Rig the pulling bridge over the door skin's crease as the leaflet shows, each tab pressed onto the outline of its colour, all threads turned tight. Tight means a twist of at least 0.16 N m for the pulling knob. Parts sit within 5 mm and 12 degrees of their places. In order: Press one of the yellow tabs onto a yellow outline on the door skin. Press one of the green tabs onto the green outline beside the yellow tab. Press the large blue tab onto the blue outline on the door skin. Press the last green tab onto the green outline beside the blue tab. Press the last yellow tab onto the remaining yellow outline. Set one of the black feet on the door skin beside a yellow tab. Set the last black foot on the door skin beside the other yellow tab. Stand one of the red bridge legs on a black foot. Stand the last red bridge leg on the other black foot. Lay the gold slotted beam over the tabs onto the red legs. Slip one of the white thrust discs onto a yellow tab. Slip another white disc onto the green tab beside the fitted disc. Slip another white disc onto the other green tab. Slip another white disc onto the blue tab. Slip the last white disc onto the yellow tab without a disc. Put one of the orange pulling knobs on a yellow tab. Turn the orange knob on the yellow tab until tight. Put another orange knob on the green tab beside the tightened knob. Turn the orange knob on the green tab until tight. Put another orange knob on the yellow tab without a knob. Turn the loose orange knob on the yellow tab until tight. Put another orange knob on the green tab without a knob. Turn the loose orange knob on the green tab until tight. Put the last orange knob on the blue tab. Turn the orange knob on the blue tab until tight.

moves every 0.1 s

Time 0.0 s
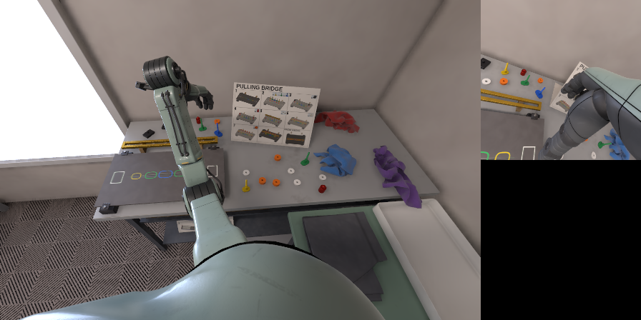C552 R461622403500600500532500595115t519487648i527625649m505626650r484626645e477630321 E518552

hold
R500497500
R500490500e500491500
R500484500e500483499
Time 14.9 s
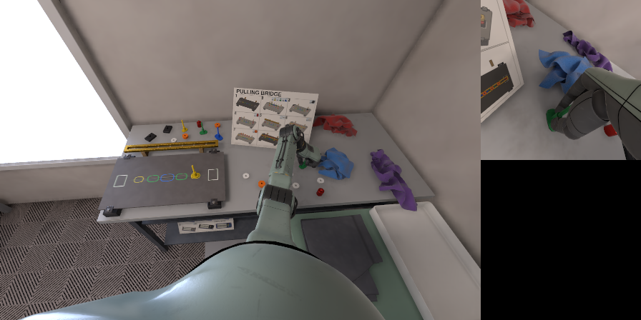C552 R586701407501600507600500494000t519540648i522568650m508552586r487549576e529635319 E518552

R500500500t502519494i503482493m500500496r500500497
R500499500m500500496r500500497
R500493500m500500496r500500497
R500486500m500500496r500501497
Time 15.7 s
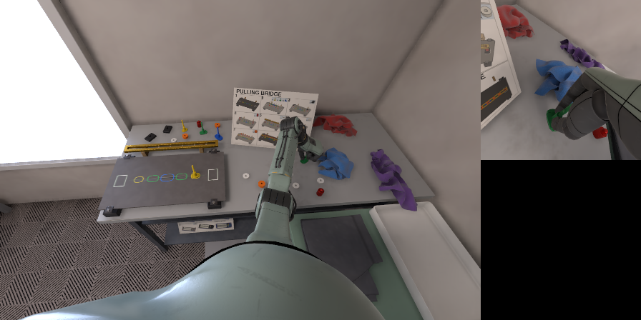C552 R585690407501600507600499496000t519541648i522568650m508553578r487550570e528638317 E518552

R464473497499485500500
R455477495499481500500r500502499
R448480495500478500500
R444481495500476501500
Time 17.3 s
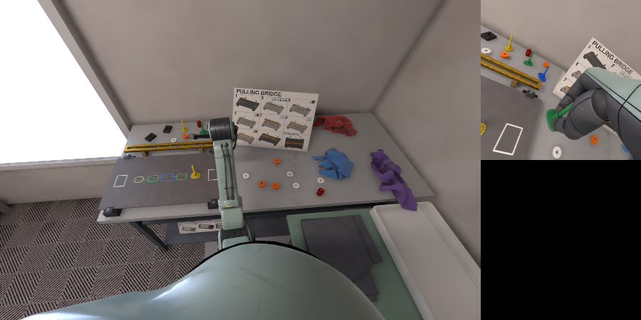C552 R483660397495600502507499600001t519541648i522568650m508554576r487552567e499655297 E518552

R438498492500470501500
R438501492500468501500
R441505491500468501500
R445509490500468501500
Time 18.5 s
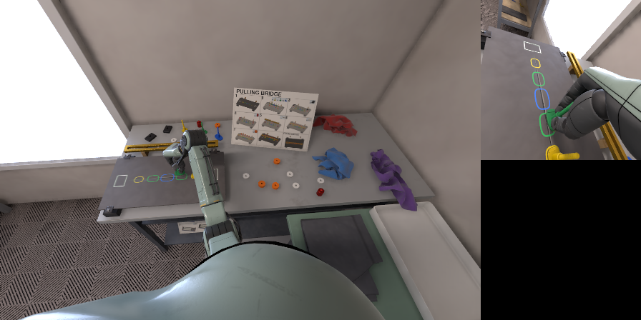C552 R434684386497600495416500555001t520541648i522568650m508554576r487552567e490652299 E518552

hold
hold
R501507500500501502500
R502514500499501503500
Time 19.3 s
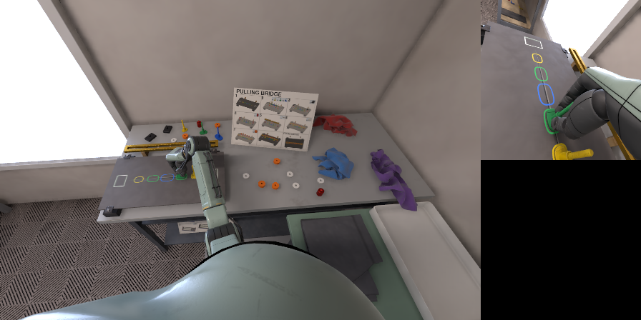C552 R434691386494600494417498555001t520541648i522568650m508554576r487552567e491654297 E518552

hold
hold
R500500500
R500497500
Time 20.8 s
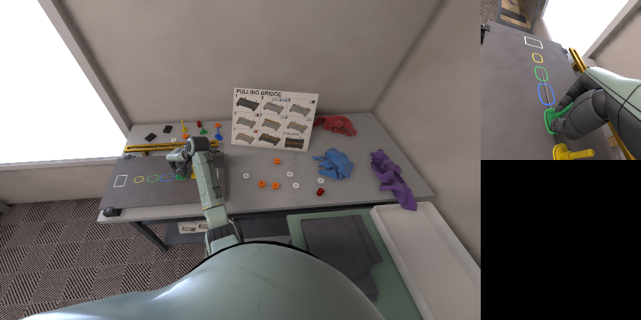C552 R434691386494600495417498555004t519539648i522570651m508554576r487552567e492654297 E518552

R501483500t501493500i499509499m500499503r500498503
R500472500t500493500i498510499m500500505r500497507
R500463500t500496500i499506499m500497507r500497508
R500460500t499500500i500502500m500499508r500498508
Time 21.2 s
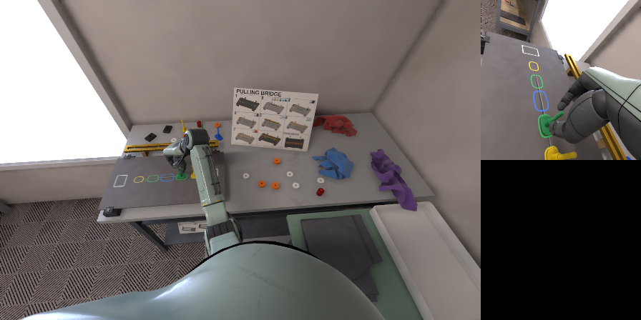C552 R434679386494600495417497556015t519532649i520579650m508553580r487549574e491652299 E518552

R500463500t500501500m500501505
R500472500m500501505r500500504
R500481500i500499500
R500491500m500500503
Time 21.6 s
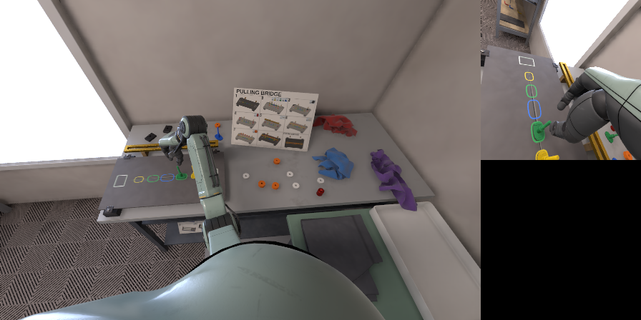C552 R434666386494600495417498556014t519533649i521579650m508552587r487548579e489649303 E518552

Rm500500502
hold
hold
B500500501
B502500507
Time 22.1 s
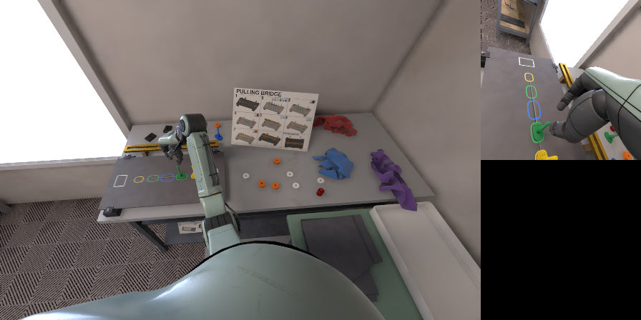C552 R434665386494600495417498555013t519533649i521579650m508552589r487549580e489649304 E518552

B507500520
R499500500 B511500533
B514501544
B517501551
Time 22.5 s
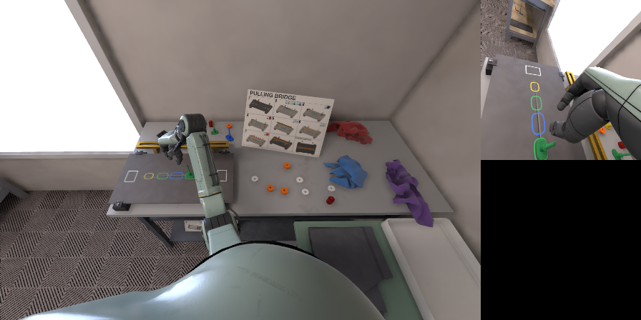C552 R434665386494600495417498555013t519533649i521579650m508552589r487549580e489649304 E518552

R499500499 B518501554
B517501553
B516501549
B514501541
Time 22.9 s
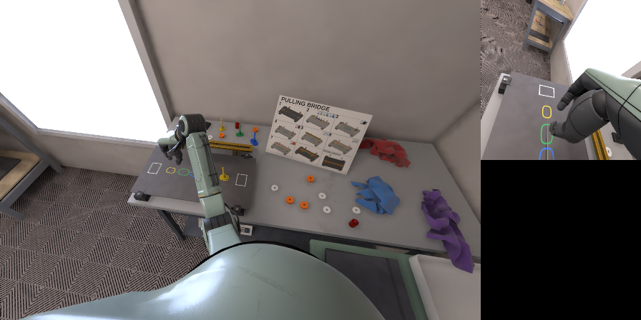C552 R434665386494600495417498555013t519533649i521579650m508552589r487549580e489649304 E518552

B510500530
R501500500 B505500517
R502499500 B504500507
B511500506
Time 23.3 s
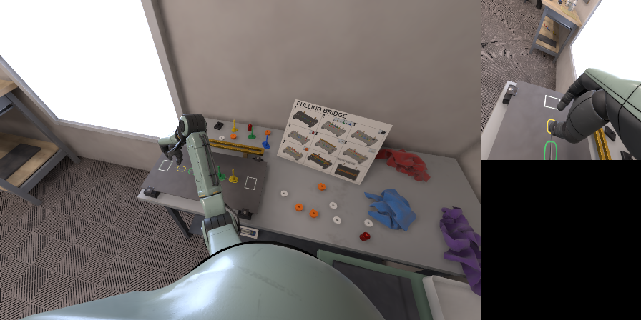C552 R434665386494600495417498555013t519533649i521579650m508552589r487549580e489649304 E518552

B522500512
B534501518
B543501523
B549501526
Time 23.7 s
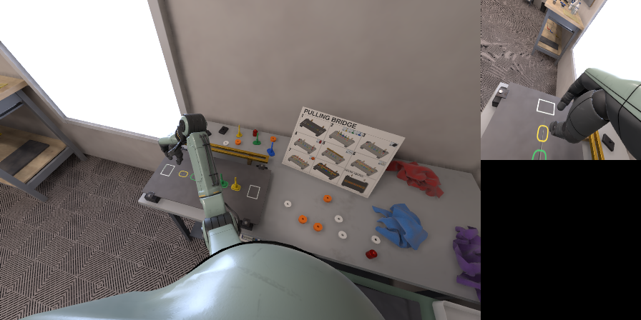C552 R434665386494600495417498555013t519533649i521579650m508552589r487549580e489649304 E518552

R499500500 B552501528
B553502529
B549501528
B542501522
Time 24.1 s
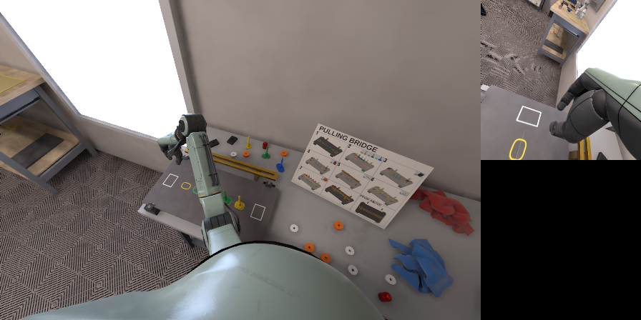C552 R434665386494600494417498555013t519533649i521579650m508552589r487549580e489649303 E518552

B534501518
R501498497 B523500512
B510500505
R500499498
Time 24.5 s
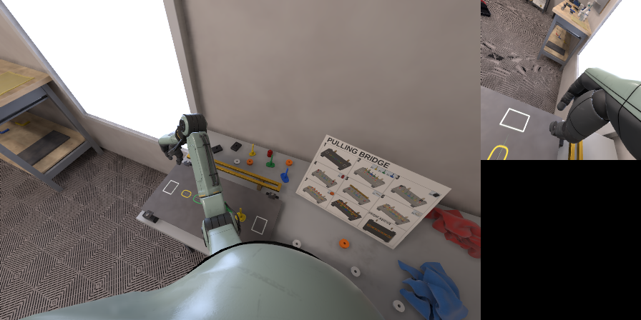C552 R434665385494600494417498555013t519533649i521579650m508552589r487549580e489649303 E518552

hold
hold
hold
hold
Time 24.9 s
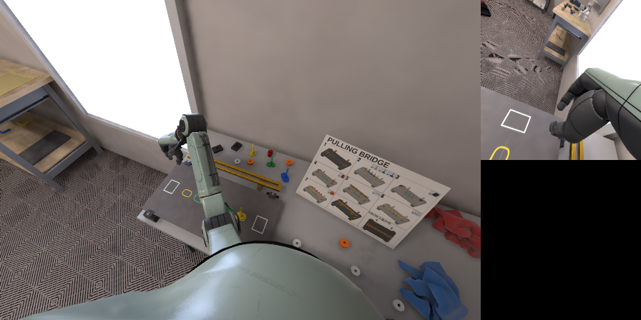C552 R434665386494600495417498555013t519533649i521579650m508552589r487549580e489649304 E518552

hold
hold
R500499499
hold
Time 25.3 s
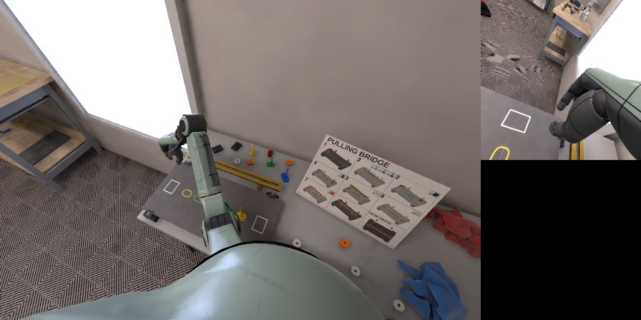C552 R434665386494600495417498555013t519533649i521579650m508552589r487549580e489649304 E518552

E499500
E486503
E458508
E427515
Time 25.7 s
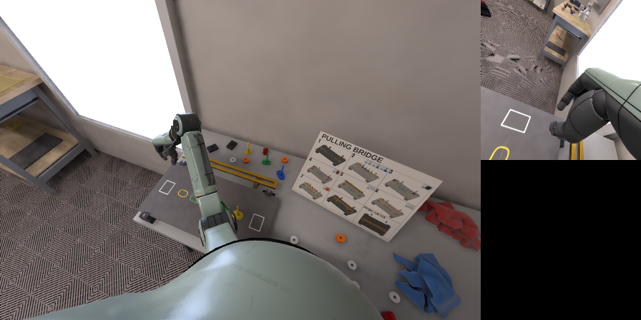C552 R425665382494600494414498550013t519533649i521579650m508552589r487549580e485649303 E515552

E408519
E408519
E431514
hold
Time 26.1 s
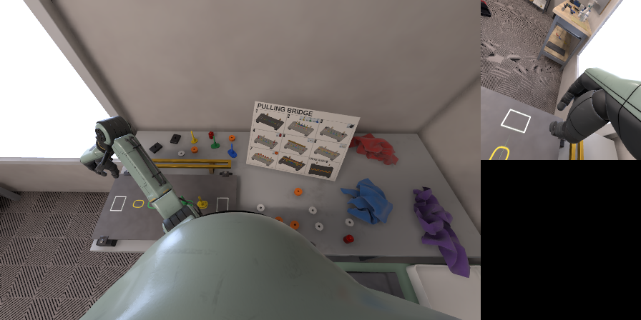C557 R377664343497600492401498515013t519533649i521579650m508552589r487549580e462648293 E493557

hold
hold
hold
hold
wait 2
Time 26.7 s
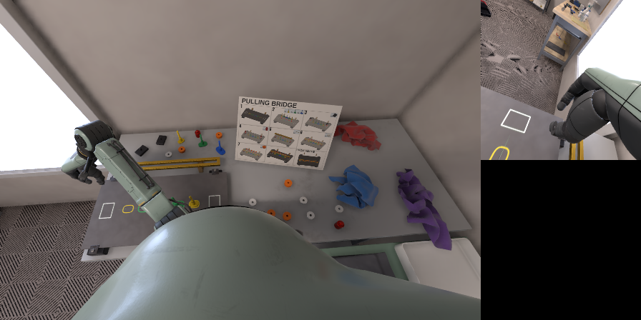C557 R371664336497600492400498509013t519533649i521579650m508552589r487549580e458647290 E490558

R508501505500503500500t500498500i499502500
R518502511500506500500
R530504517500510500500
R540506523500513500500
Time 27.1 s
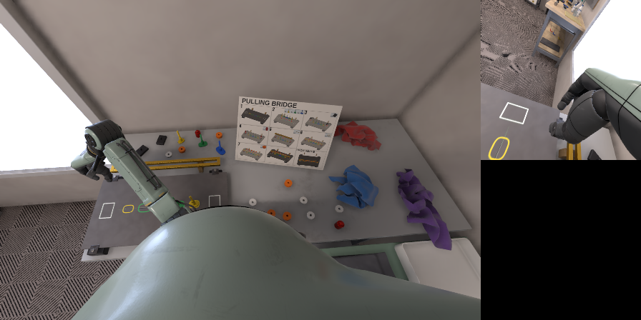C557 R379665341496600493402498518016t519531649i520581650m508552589r487549580e463650290 E490558

R547507527500515500500
R550507530500517499500
R551507531500518499500
R552508531500518499500
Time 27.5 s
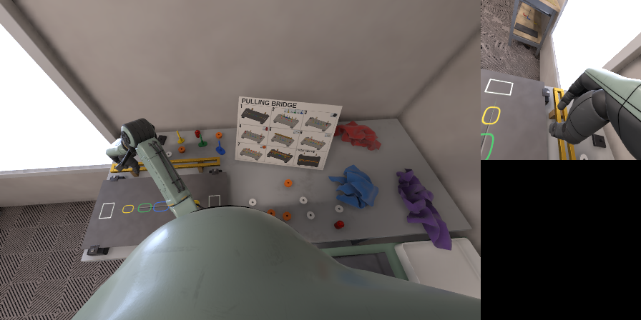C557 R400668354494600494410498543016t519531649i520581650m508552589r487549580e475655288 E490558

R552508531500517499500
R552507531500517499500
R552507531500518498500
R552507531500518498500
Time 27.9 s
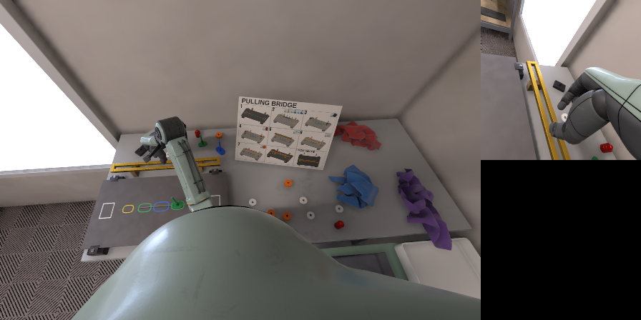C557 R424671367493600495424498565016t519531649i520581650m508552589r487549580e484658287 E490558

R552508530500518499500
R551508530500518499500
R551507531501518499500
R552507532501518499500
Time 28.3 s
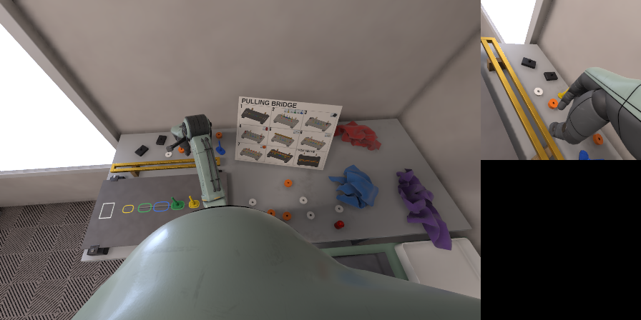C557 R447674381492600496445499584016t519531649i520581650m508552589r487549580e491659287 E490558

R552508531500517499500
R551508530500517499500
R547507528500516498500
R541506524500514498500
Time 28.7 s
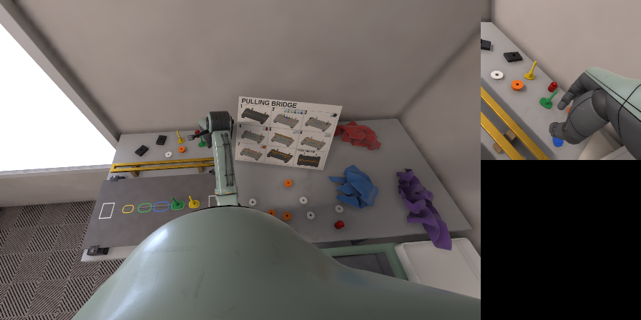C557 R470678394492600497469500595016t519531649i520581650m508552589r487549580e497657291 E490558

R530505518501511499500
R519503511501507499500
R509501505
hold
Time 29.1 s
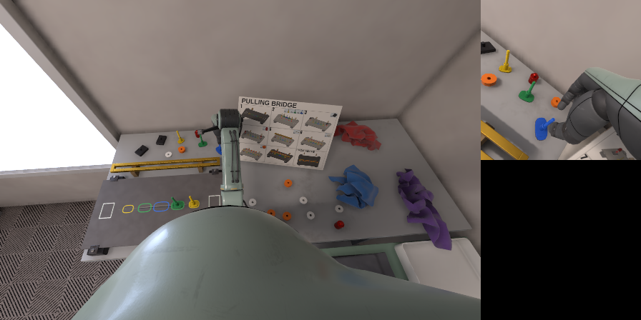C557 R479679399493600498480500598016t519531649i520581650m508552589r487549580e499657293 E490558

hold
hold
R499509500
R499518500500501500500t500502500i500499500
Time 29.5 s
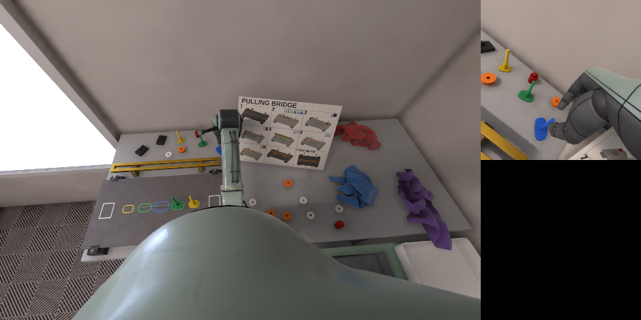C557 R479681399493600498479500598016t519531649i520581650m508552589r487549580e499657292 E490558

R500524499t500503500i500498500
R500527499t501508499i501493499m500500498r500500498
R500529499t500502500i500498500m500500501r500499500
R500527500t500504500i500496500r500500501
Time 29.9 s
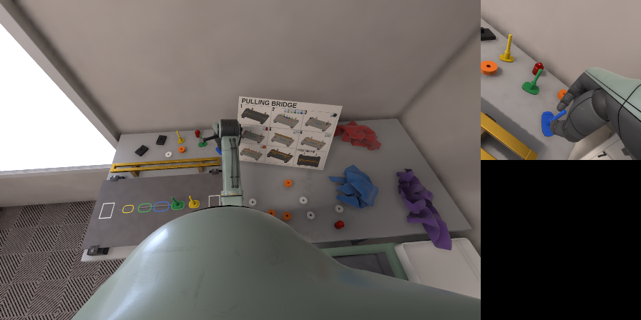C557 R479693399493600498480500598008t520537648i521576650m508552588r487548579e499659288 E490558

R500520500i500497501r500500501
R500514500t500503500
R500507500t500503500i501495500
Rt500504500i501494500
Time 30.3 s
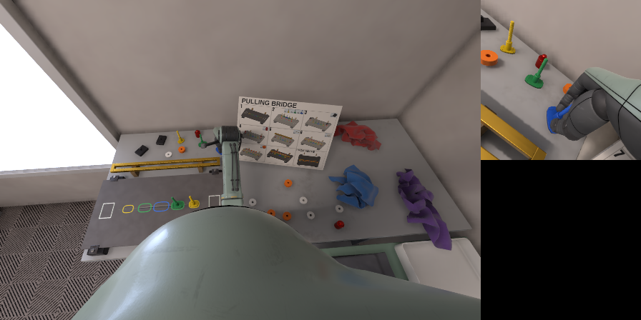C557 R479700399493600498480500598004t520539648i521573650m508552590r487548580e499659287 E490558

Ri501494500
Rt500499500i500498500
Rt500507498i501492497m500500498r500500499
Rt501514495i502486494m500499496r500500496
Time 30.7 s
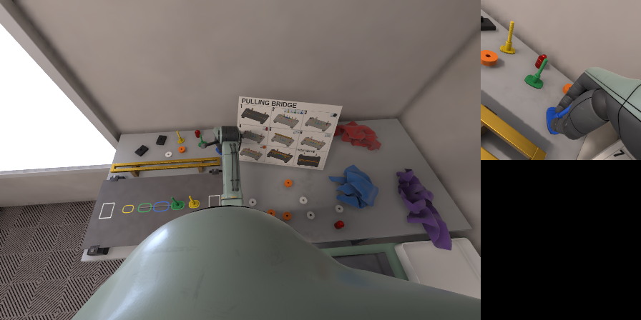C557 R479699399493600499480500598002t519539649i522569651m508552590r487548580e499659287 E490558

Rt502520494i503482493
Ri503484494m500500496r500500496
R500499500i503483494m500500496r500500497
R500494500m500500496r500500497
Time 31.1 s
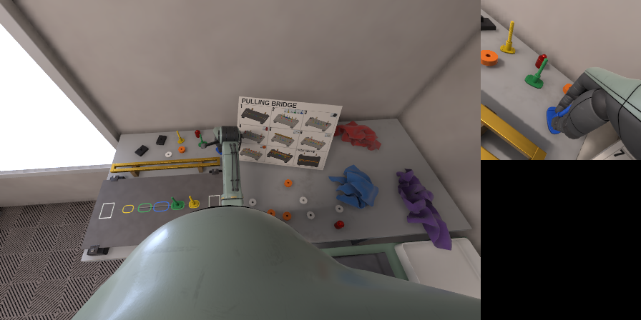C557 R479700399493600499480500598000t519542648i522568650m508552585r487548575e499659287 E490558

R500486500i503482493m500500496r500500497
R500475500m500500496r500501497
R498467498500499500500
R490465490500496500500m500500496r500501497
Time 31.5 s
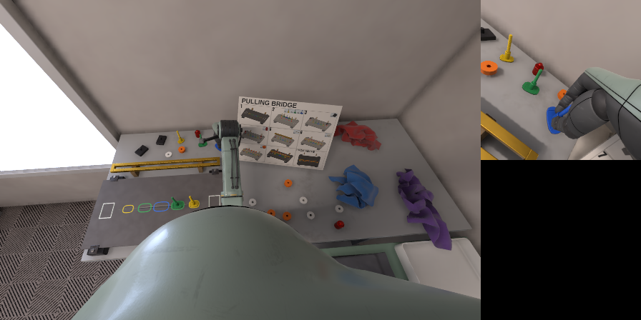C557 R479691399493600499480500598000t519542648i522568650m508552580r487549571e499658289 E490558

R481467480500493500500
R470472468500490500500
R462478459499486500500t503517494m500502499r500501498
R458483455499484500500
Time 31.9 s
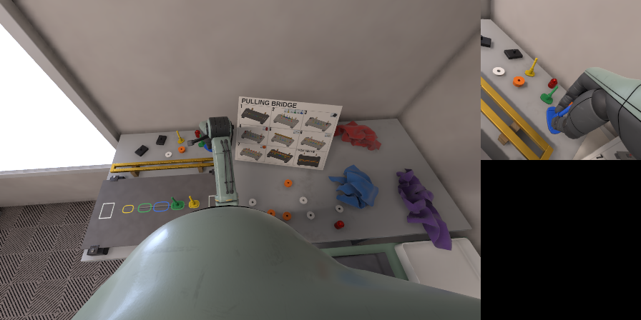C557 R467677386494600499465499594000t519542648i522568650m508552577r487550569e496660284 E490558

R457486454499484501500
R457489453499483501500
R457491453499483500500
R457492452498483500500
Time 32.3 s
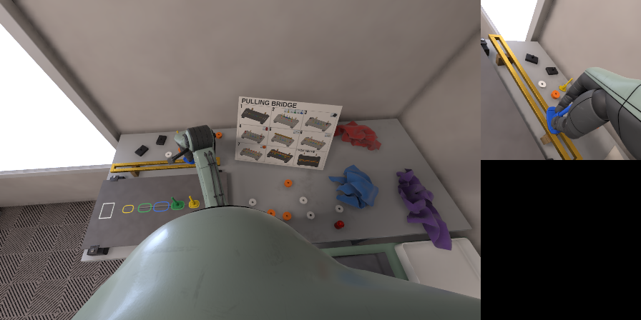C557 R448671365494600498443499582000t520542648i522568650m508554576r487551567e493662276 E490558

R458494451498482501500
R460495450499482501500
R463498448499482500500
R468503446498482500500
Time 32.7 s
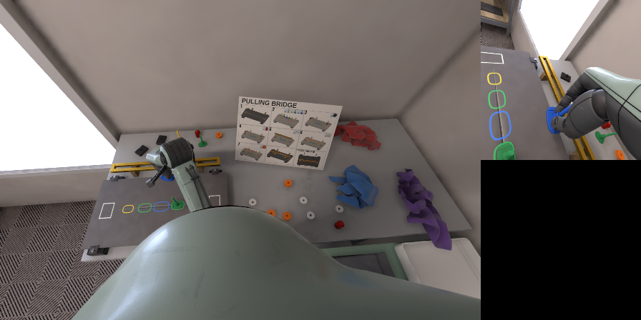C557 R430669343496600496424499565000t520542648i522568650m508554576r487551567e491664269 E490558

R475510448498483500500
R484519460499486501500
R493526473499491501500
R498526485498495500500
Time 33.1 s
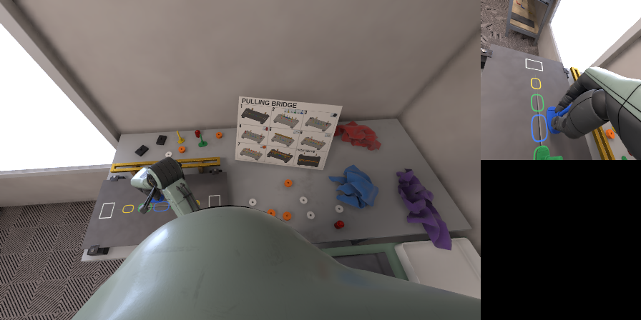C557 R423677325497600495412500548000t520542648i522568650m508554576r487551567e495666259 E490558

R499521495
R500512499
R500504500
hold
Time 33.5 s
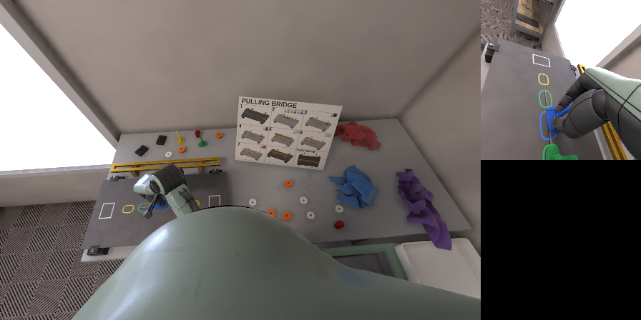C557 R423683324498600493411501546000t520542648i522568650m508554576r487551567e497666256 E490558

hold
R502506500500501501500
R503513500499502502500
R502514499
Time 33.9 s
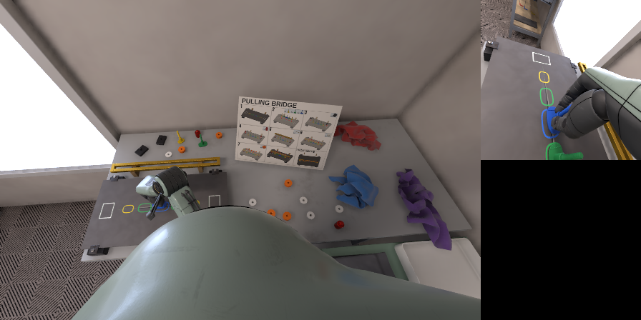C557 R423686324496600492412500548000t520542648i522568650m508554576r487551567e498666254 E490558

R501513499
R500510500
R500508500
hold
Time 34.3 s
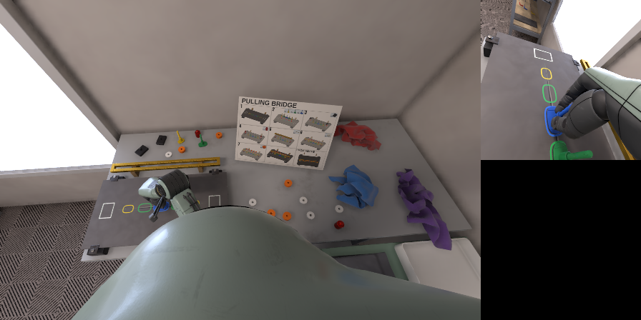C557 R423690324496600492412500548000t520542648i522568650m508554576r487551567e499666252 E490558

hold
R500499500
R500497500500500500500t504518494i502483493m500500499r500501500
R500497500
hold
